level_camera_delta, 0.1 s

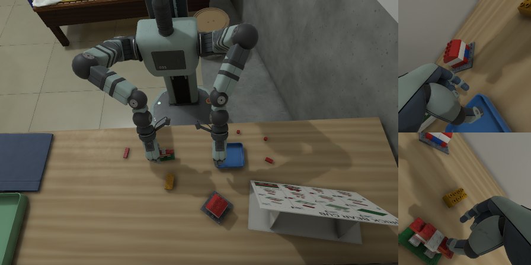R -209 970 346, 6 100 6, 11 5 -99, 21, tips 12 17 104, 13 63 106, 6 37 61, -9 34 54. L 30 975 331, 1 100 -5, -2 5 100, 21, tips 12 -15 104, 13 -62 105, 5 -36 62, -8 -34 55. Base. Camera 1037, -4 91 42, 100 4 0

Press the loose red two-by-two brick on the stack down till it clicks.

R501501498500500500501t500499500i499500500m499499501r500500500 L500500500i500501500m500500499r500500500 B500500500
